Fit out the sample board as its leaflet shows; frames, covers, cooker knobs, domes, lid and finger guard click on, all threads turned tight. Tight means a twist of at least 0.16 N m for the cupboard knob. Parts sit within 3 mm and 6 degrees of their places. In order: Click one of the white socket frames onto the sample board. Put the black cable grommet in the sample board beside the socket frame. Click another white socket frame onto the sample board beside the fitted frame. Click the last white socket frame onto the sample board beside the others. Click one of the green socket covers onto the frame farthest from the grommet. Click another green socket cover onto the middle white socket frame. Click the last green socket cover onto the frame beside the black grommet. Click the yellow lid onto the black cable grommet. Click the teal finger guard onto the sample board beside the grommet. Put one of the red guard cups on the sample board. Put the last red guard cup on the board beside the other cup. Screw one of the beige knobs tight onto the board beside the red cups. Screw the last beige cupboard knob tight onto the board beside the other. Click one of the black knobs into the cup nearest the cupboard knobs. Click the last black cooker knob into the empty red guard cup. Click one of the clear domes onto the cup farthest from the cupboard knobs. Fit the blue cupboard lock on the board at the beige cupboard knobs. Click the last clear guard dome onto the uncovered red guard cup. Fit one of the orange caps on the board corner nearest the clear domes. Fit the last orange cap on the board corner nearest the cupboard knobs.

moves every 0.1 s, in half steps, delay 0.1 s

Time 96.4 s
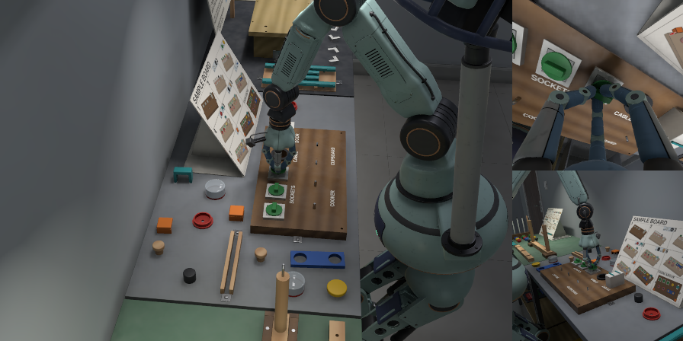C541 R521798593501600500511500599008t500489646i511506646m489506646e550657570

R500512500
R500512500
R500510500
R500512500
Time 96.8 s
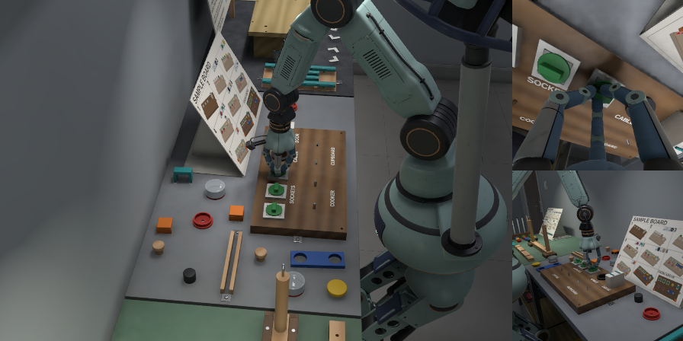C541 R521800593501600500511500599008t500489646i511506646m489506646e548659571

R500516500
R500522500i480491488m520491488
R500524500i480489487m520490487
R499500502
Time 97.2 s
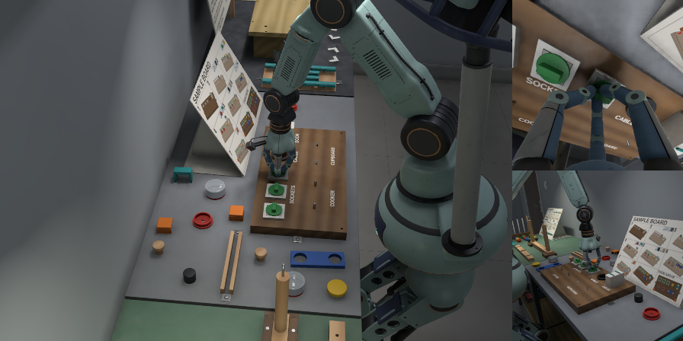C541 R521801593500600500511500599008t500489646i511506646m489505646e548659571

hold
hold
hold
hold
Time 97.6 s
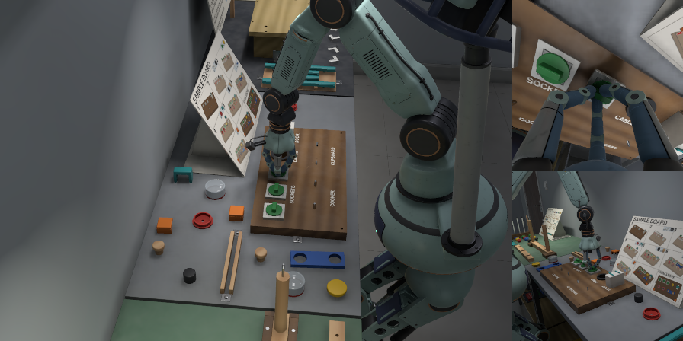C541 R521801593501600500511500599008t500489646i511506646m489505646e548659571

hold
R500498500
R500496500
hold
hold
R500500500
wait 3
R500498500t500509495i488494493m512493493
R500496500500502500500t500502499i498499499m502499499
Rt500498500i501501500m499501500
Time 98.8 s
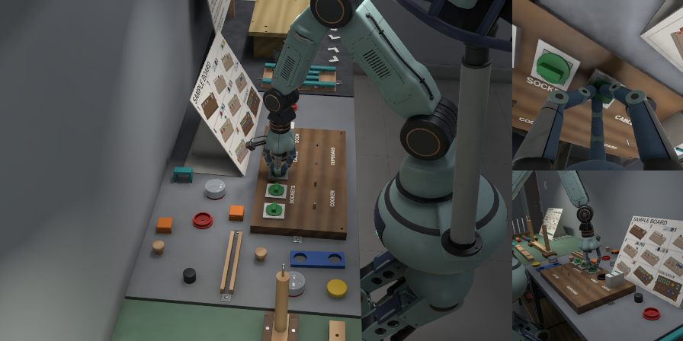C541 R521801593501600500512500599008t500489646i511506646m489505646e548659571

R500494500t500496500i503502500m497502500
R500482500t500493500i505503500m495503500
R500468500t500493500i506504500m494504500
R500452500i504503500m496503500
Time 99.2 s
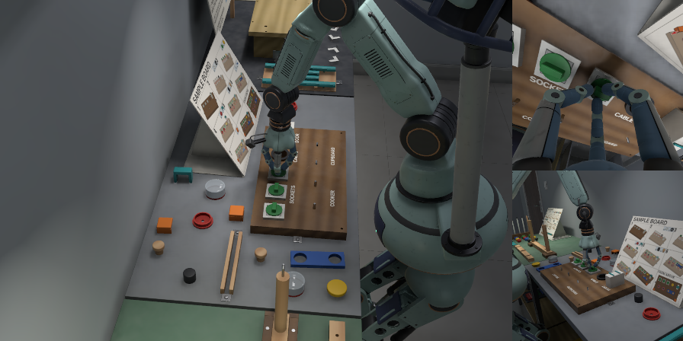C541 R521799593500600500512500599016t500484646i515508646m486507646e549657570

R500444500
R500452500
R500470500
R500486500500498497500
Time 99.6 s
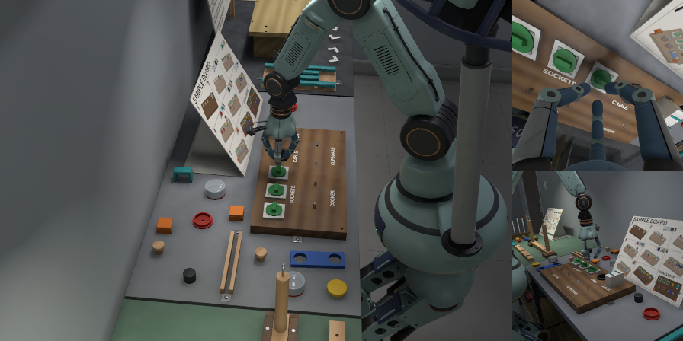C541 R521788593500600500512500599026t500479646i519510646m482510646e556651566

hold
R500500500500500500500
hold
hold
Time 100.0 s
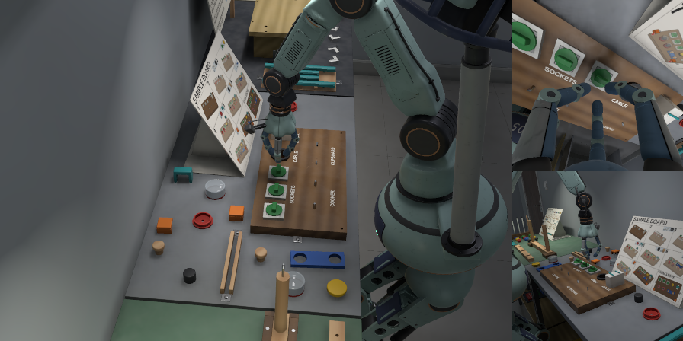C541 R521787593501600500512500599026t500479646i519510646m482510646e557650566

hold
B500498500
B500495500
B500491500
B500487500
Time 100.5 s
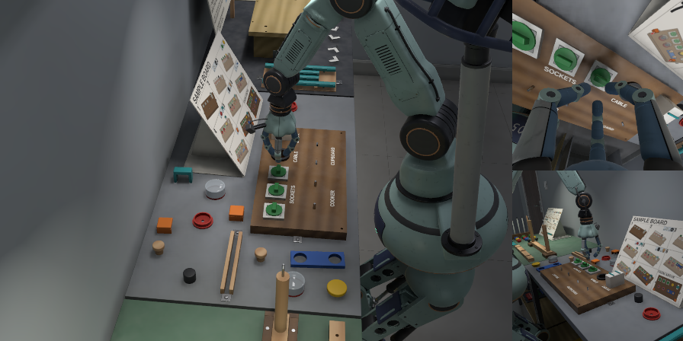C541 R521787593501600500512500599026t500479646i519510646m482510646e557650566

B499483500
B499480500
B499477500
B499474499
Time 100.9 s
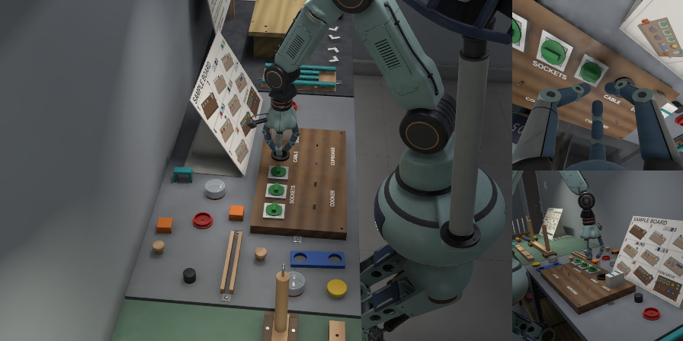C541 R521787599501600500512500599026t500479646i519510646m482510646e558650573

B499472499
B500470500
B500467500
B499465500
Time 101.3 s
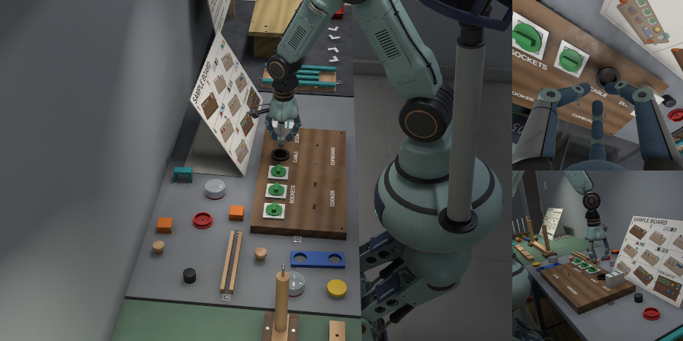C541 R524787612501600500512500599026t500479646i519510646m482510646e560650585

B499464500
B499463500
B499462499
B499461499
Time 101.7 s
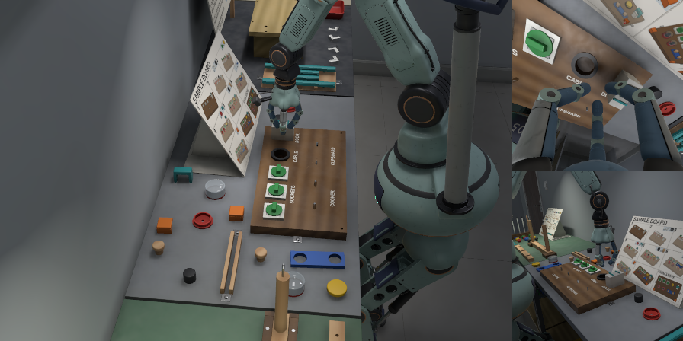C541 R526787628501600500512500599026t500479646i519510646m482510646e562650601

R500500500 B499461500
B498462500
B498462500
B499463500
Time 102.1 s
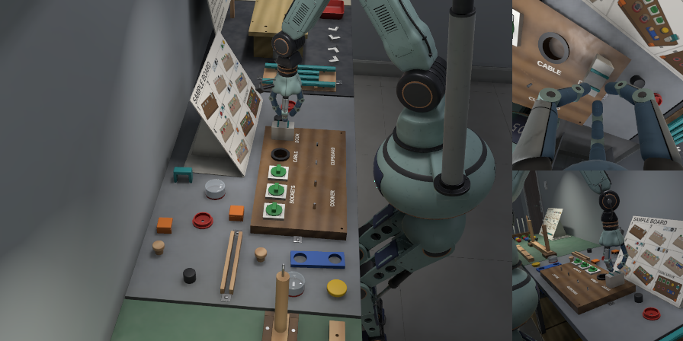C541 R528787643501600500512500599026t500479646i519510646m482510646e565650617

B500465500
B499467499
B499469499
B499471500
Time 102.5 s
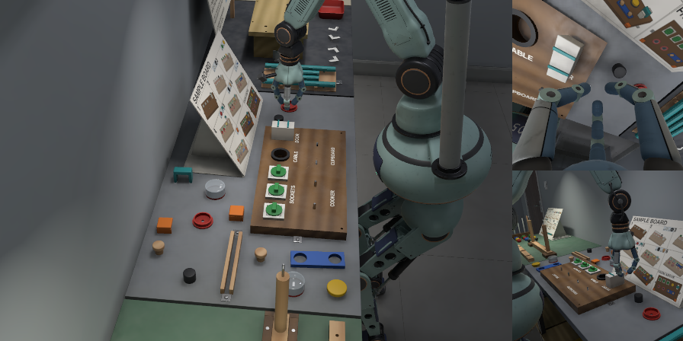C541 R530787660501600500512500599026t500479646i519511646m482510646e567650633

B499474500
B499477500
B500480500
B500483500
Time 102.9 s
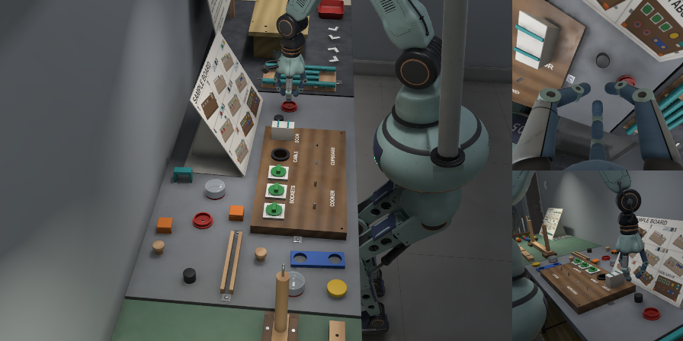C541 R532787672501600500512500599026t500479646i519511646m482510646e569650644

B500486500
B500490500
B500494500
hold
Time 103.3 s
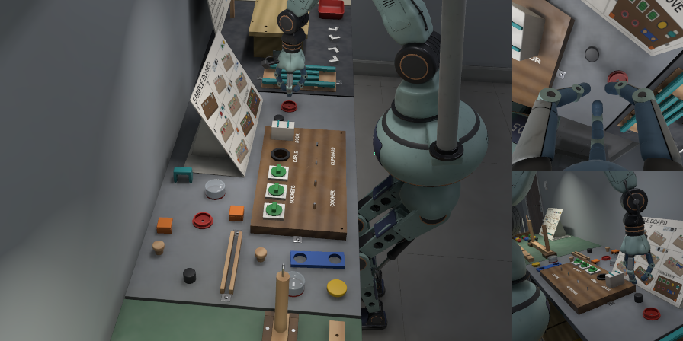C541 R533787678501600500512500599026t500479646i519511646m482510646e570650651

hold
hold
hold
hold
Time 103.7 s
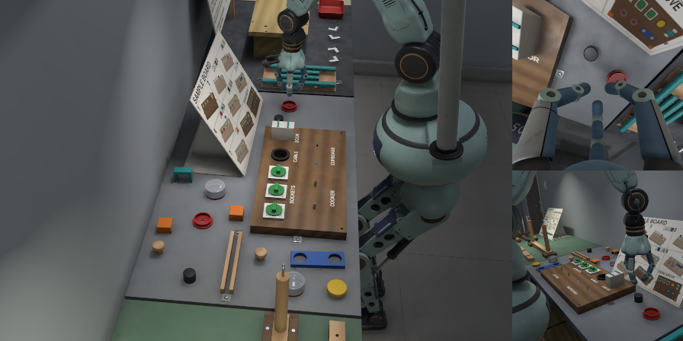C541 R533787678501600500512500599026t500479646i519511646m482510646e570650651

R501480488500496500500t500487500i511506500m489507500
R503464470500490500500t500477500i520511500m480512500
R507468428500480500500
R511484393500472500500t500488500i511507500
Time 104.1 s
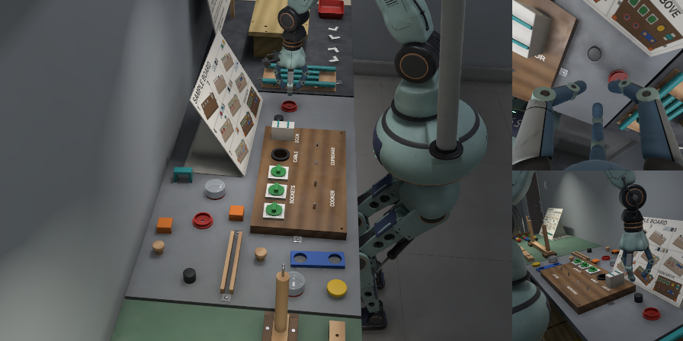C541 R533783675501600500509500600047t500468646i527515647m473516647e573648648

R511498373500464500500
R513508367498460499500
R513512367498456499500
R513512367497454500500
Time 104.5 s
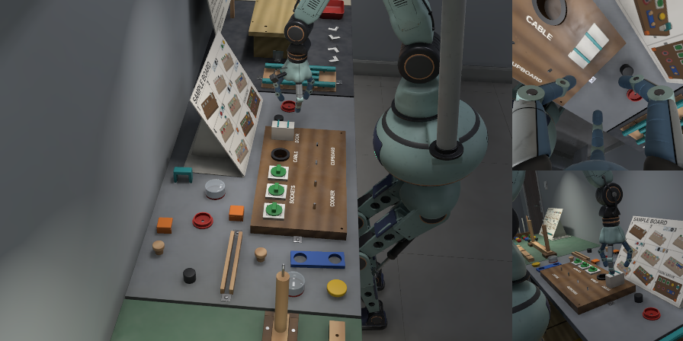C541 R536781650501600501484499599072t500456646i538522646m462522646e577643637

R514512365497452500500
R514512368497450500500
R514512365497446500500
R514514365496446499500
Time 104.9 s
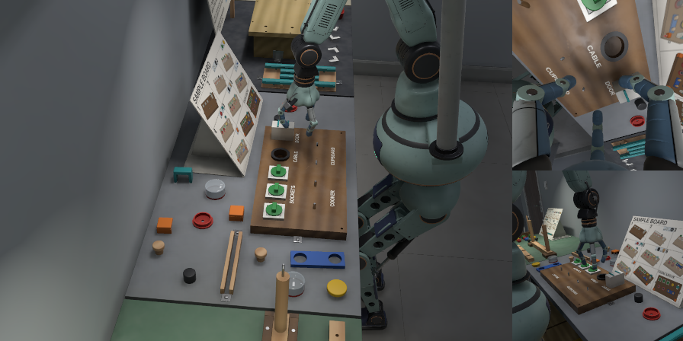C541 R538783625500600502454499589072t500456646i538522646m462522646e576643627

R514514362497444498500
R515514364498444499500
R515512364497444500500
R514512365496444499500
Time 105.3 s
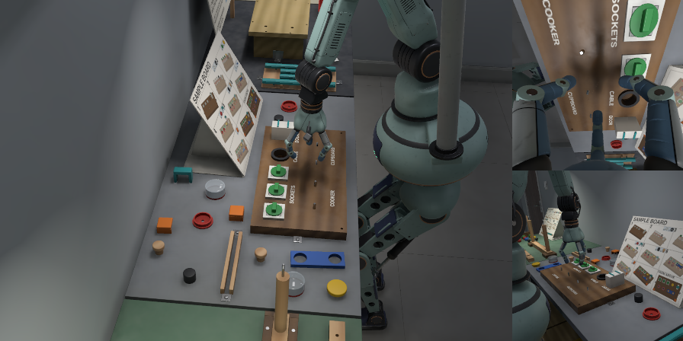C541 R541786597500600502422499563072t500456646i538522646m462522646e573646614

R514512365497444498500
R514512365498444499500
R514514365497444500500
R514514365497446500500
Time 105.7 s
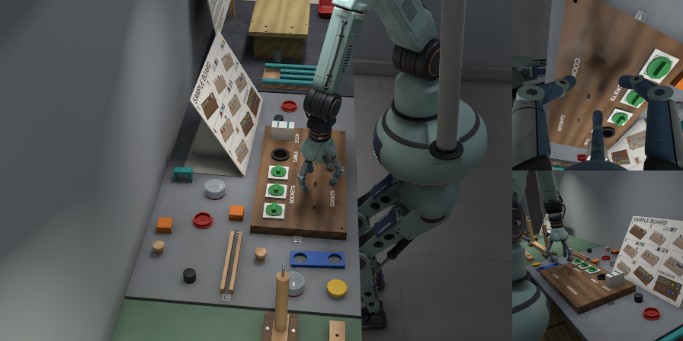C541 R545789565500600502402500521072t500456646i538522646m462522646e572651599

R514512368498448499500
R514512368498450499500
R513512367497452500500
R514512368497454500500
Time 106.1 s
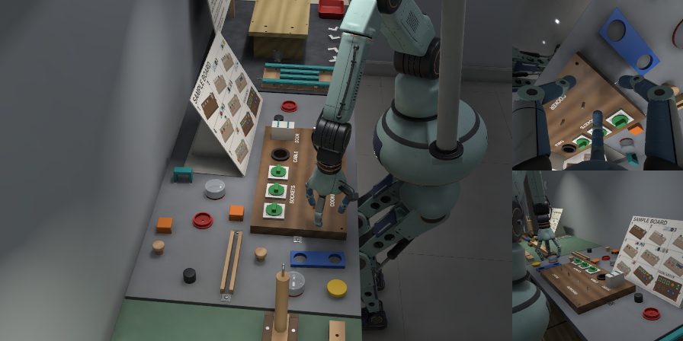C541 R548791536500600502402500482072t500456646i538522646m462522646e572660582

R514514368498456499500
R513518370498460499500
R512528381497466500500
R511536403497472500500
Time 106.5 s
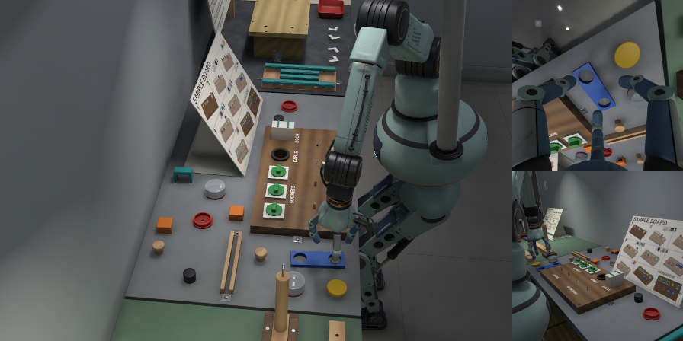C541 R551794508500600502413501451072t500456646i538522646m462522646e575673566

R506540439497482500500
R500538473497490500500
R500526493
R498512499
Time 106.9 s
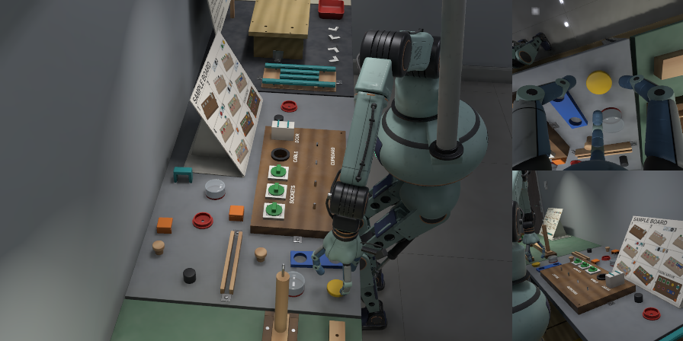C541 R552802493500600501421501439072t500456646i538522647m462522646e576685556

hold
hold
hold
R499518502t500505500i496497500m504498500
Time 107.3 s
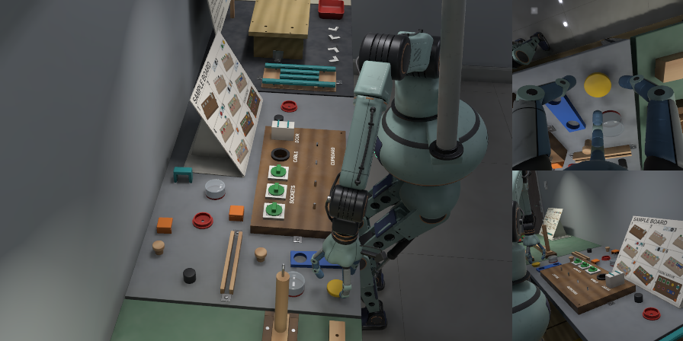C541 R552804493500600500421500438072t500456646i538522647m462522646e575686556

R497536500
R497536500i496497500m504498500
R500524500t500504500i496498500m504498500
Rt500504500i496498500m504497500
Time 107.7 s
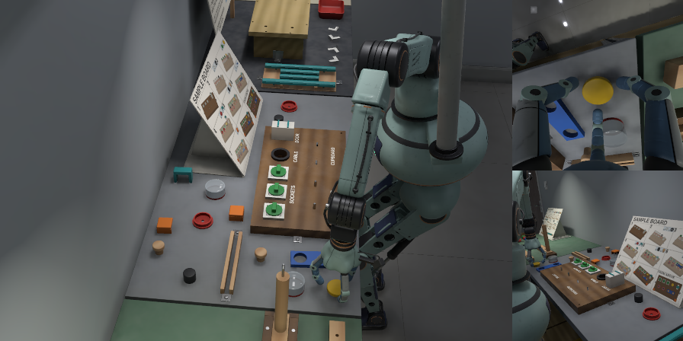C541 R552810493500600501421500438063t500460646i534519647m465520646e574690554

R500502500t500504500i496498500m504497500
Rt500504500i496498500m504497500
Rt500504500i496498500m504498500
Rt500504500i496498500m504498500
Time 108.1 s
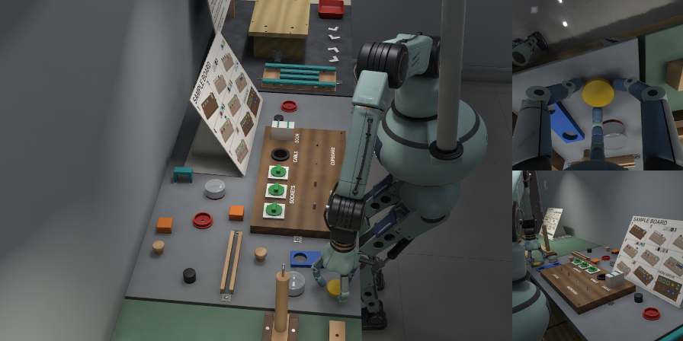C541 R552811493500600500421500438052t500466646i529517647m470517646e574690554

Rt500504500i496498500m504498500
Rt500504500i496497500m504498500
Ri496497499m504498499
Rt500511496i485491494m514492494
Rt500519492i476486487m524486488
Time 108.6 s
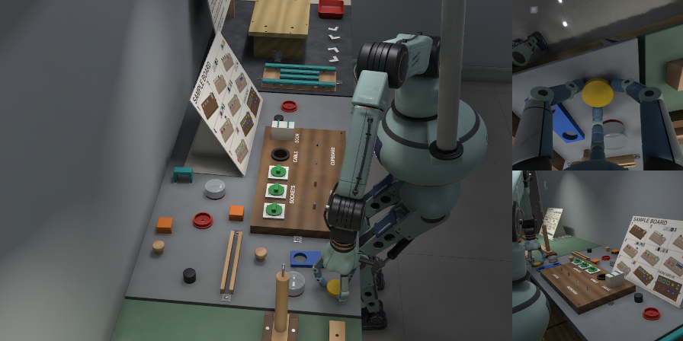C541 R552811493500600500421500438046t500469647i527516647m473516647e574690554

R500498500t500521491i473485485m526485486
R499478504500502500500i474485486
R496456515500504500500
R488450556501512498500
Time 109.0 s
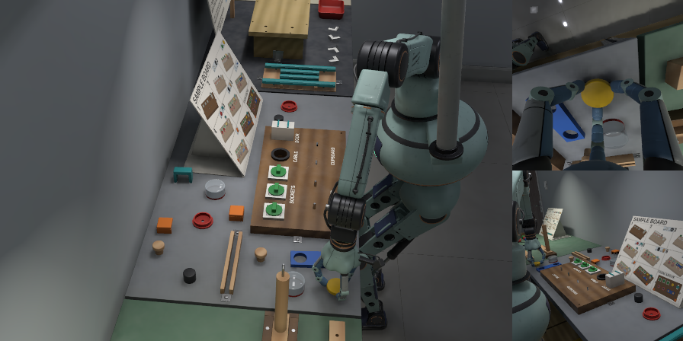C541 R552810493500600500421500439043t500470646i525515646m474515646e574689554

R477456598501518498500
R471470621500524500500
R470482630500528500500
R470488630501530498500
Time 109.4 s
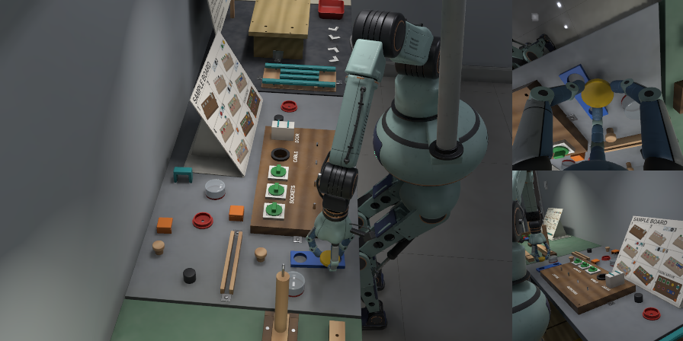C541 R548801508500600500415500447043t500470646i525515646m474515646e572674566

R468490632503534500500
R468490632503536500500
R470490630503534500500
R470490633503536500500
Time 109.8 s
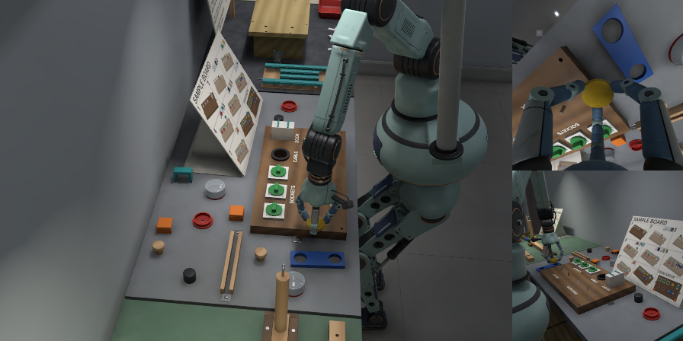C541 R541797540500600500404500472043t500470646i525515646m474515646e567663582

R470490633500536500500
R470490630500536500500
R468490632503536500500
R468490632503534500500
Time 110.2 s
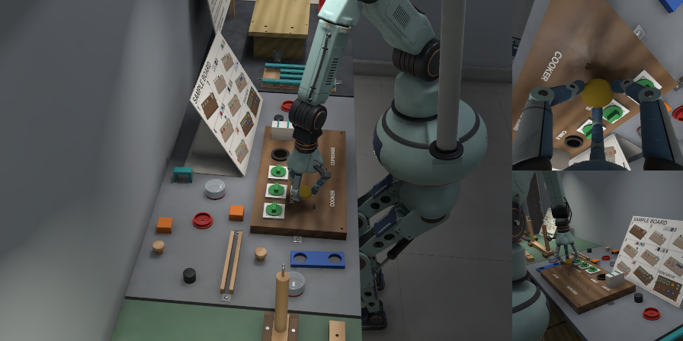C541 R536796564501600499400501495043t500470646i525515646m474515646e564657599

R468490632503532500500
R470490633503530500500
R470494630503528500500
R472506620503524500500i475484487
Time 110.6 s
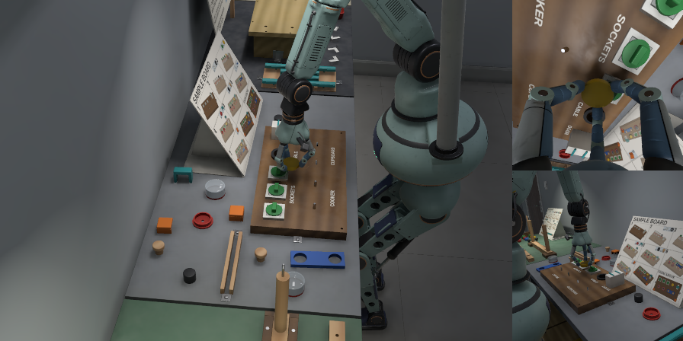C541 R528793596501600499403501523043t500470646i525515646m474515646e563653614

R476518602503518500500
R482528564502512501500
R491534528502506501500
R497526508
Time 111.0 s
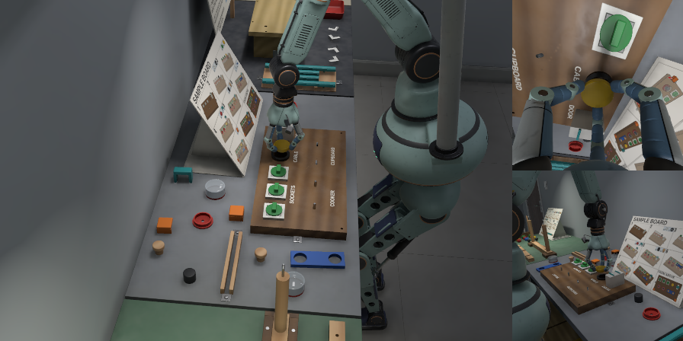C541 R524796617501600499407501536043t500470646i525515646m474515646e559655624

R497514500
hold
R500502500
hold
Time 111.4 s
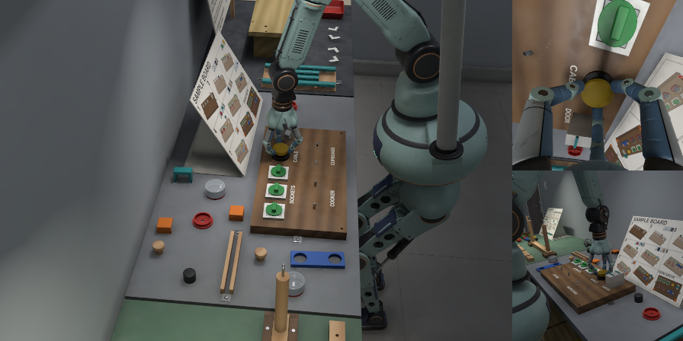C541 R523800618501600500407501537043t500470646i525515646m474515646e556657624

hold
hold
R500502497
R500504497502500501500
R498506499
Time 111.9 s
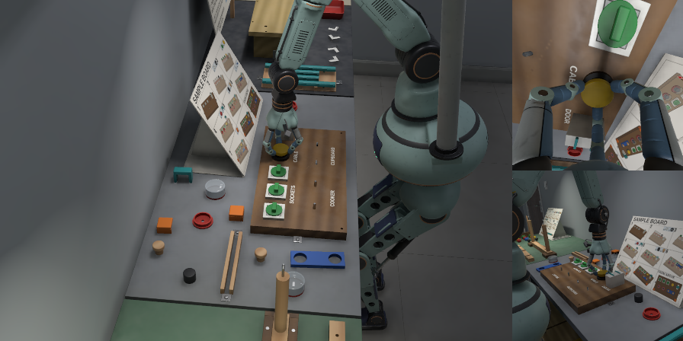C541 R523800618501600500407501537043t500470646i525515646m474515646e556657624

R498510499
R500512500
R500512500
R500510500
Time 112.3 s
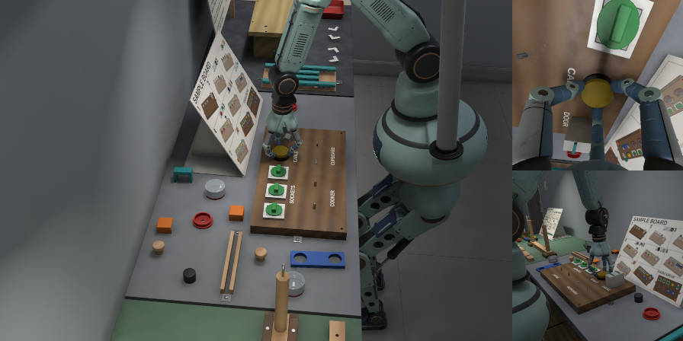C541 R523803618500600501407500537043t500470646i525515646m474515645e554659623

R500500500t500521491i475484487m525487488
hold
hold
hold
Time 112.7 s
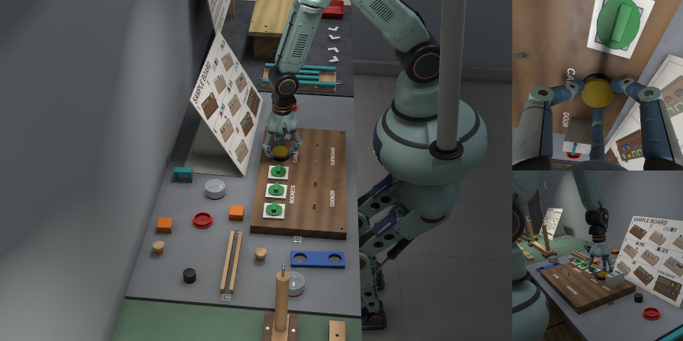C541 R523803618500600501407500537043t500470646i526514646m475515645e554659623

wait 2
Rt500517493i479487490m520489492
R501500498500502500500t500507498i491495497m508495498
Rt500499500i501500500m499500500
R500496500t500497500i503501500m498501500
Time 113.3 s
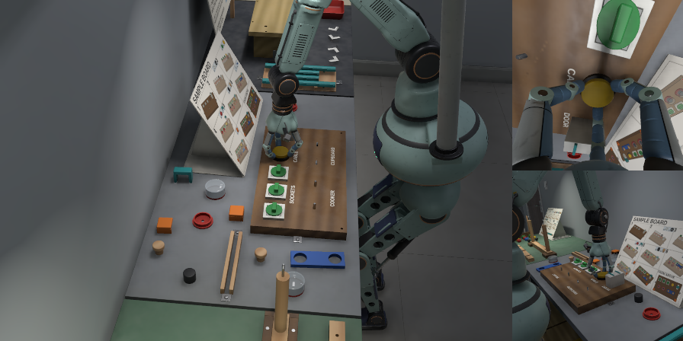C541 R523803618500600501407500538044t500470646i526515646m474515646e554659623

R500484500t500495500i504502500m497502500
R500474500500498500500t500497500
R502480501t500498500i503502500
Rt500499500m498501500
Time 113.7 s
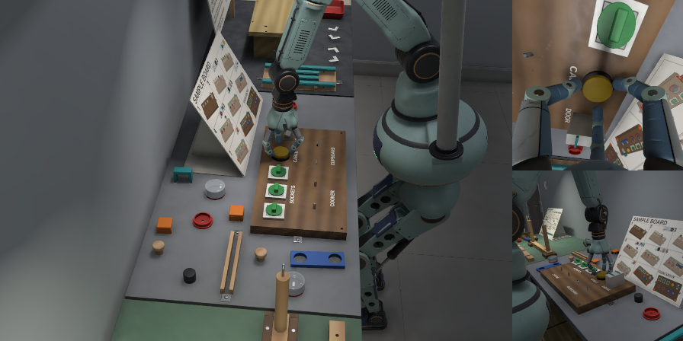C541 R523800618500600501407500538052t500465646i530516646m471517646e556657624

Rt500498500m498501500
Ri501501500
Rt500505500i495498500m504497500
Rt500511500i490495500m509494500
Rt500511500i490494500m509494500
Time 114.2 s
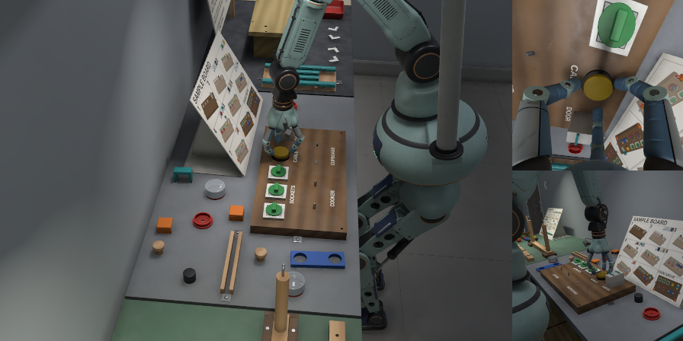C541 R523799618500600501407500537056t500463646i532518646m469518646e557656624

Rt500510500i490494500m509495500
Rt500505499i493496498m506497498
Rt500503500i497498500m503499500
Rt500505498i493496497m507496497
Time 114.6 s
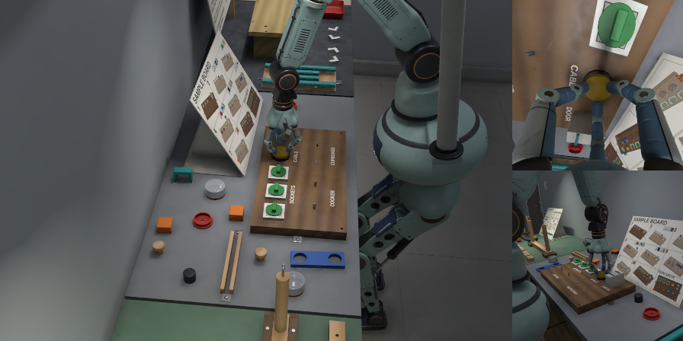C541 R523799618500600501407500537029t500477646i519511646m480511646e557656624

Rt500512495i485491492m515491493
Rt500502500i497499499m502499500
Rt500505498i493496497m506496497
Rt500493504i509506505m491505505
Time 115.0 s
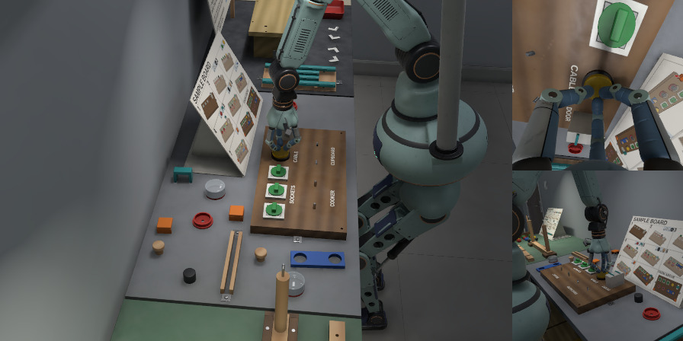C541 R523799618500600501407500537008t500486643i509505641m490506642e557656624

R500506500
R500514500i508505504
R498516499
R498516499
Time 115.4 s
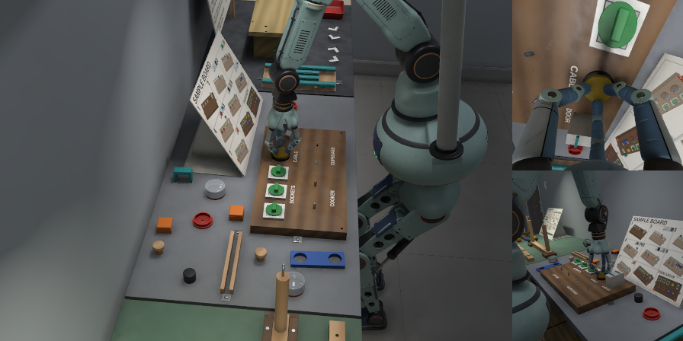C541 R523800618501600501407500537023t500480646i516510646m483510646e556657624

R497518500i502501501
R497520500i503501501m498501501
Ri503501502
hold
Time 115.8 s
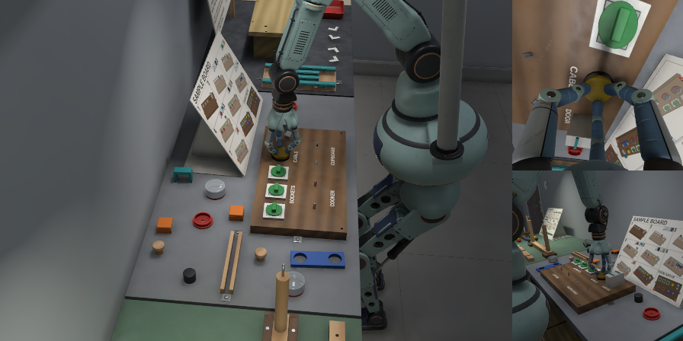C541 R523800618501600500407500537023t500480646i516510645m483510645e555657624

R500508500t500501500i500499500m501500500
R500496500t500504499i495497498m505497498
R497494500t500505498i493495497m507496497
Rt500498501i502501501m498501501
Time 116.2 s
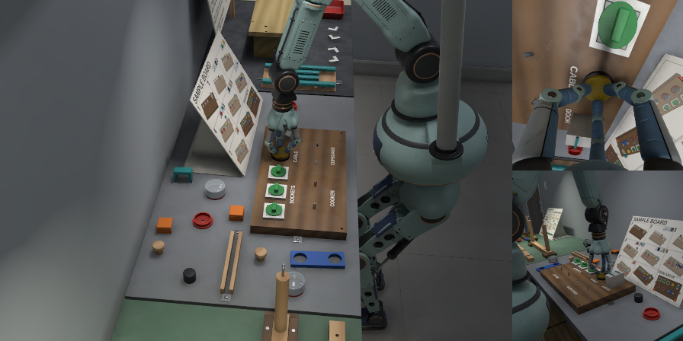C541 R523800618501600501407500537018t500482645i514509645m485509645e556657624

R500498500
hold
hold
hold
R495482494t500491500i508505500m492505500
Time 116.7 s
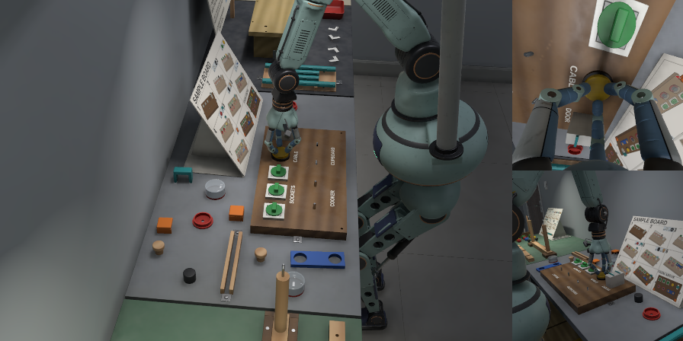C541 R523799618500600501407500537024t500479646i517510646m483510646e556657624

R486464485500498500500t500487500i512507500m488507500
R460462460503494500500
R434470435504492498500
R416482419504490498500
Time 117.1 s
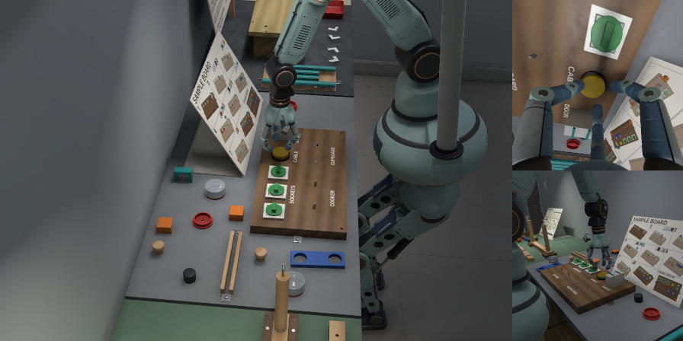C541 R519794614500600501406500535047t500468647i527516646m473516646e559655622

R412490414504488498500
R412494414506486499500
R409496414504486501500
R403498422504486501500
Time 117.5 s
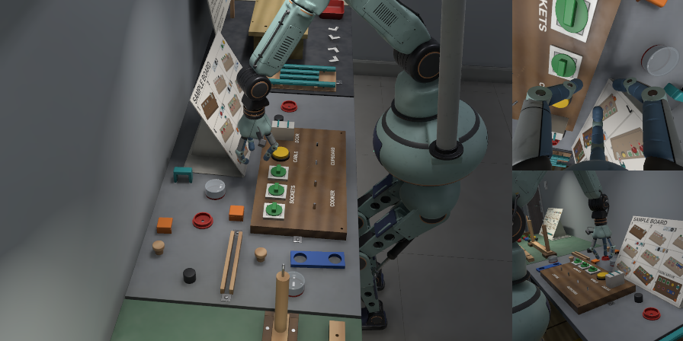C541 R500791596502600506404500527052t500466647i529517646m471517646e552662612

R398498436506486499500
R389496461506486499500
R386496492503486500500
R393498535503488500500
